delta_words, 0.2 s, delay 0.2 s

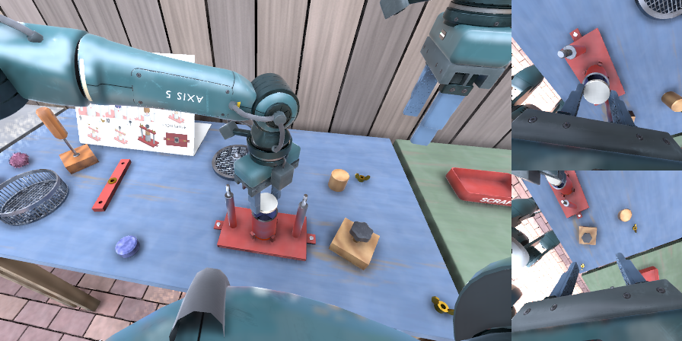R 235 172 275, 1 100 0, 33 0 95, 68. L 20 350 269, 0 100 0, 76 0 65, 46. Base. Camera 1327, 0 71 71, 100 0 0

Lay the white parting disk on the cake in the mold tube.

R right 0 L left 1 down 7 near 1 close 5 B500500500
